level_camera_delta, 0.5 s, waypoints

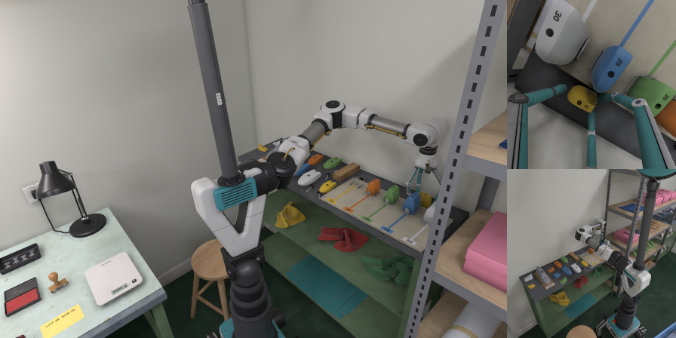R 608 789 1069, 1 100 0, -66 0 75, 59, tips 0 -63 199, 19 11 200, -19 11 200. Base. Camera 813, -4 49 87, 100 9 0

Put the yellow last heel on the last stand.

R500500500500500501469t500529499i483487496m515487497 B500500500
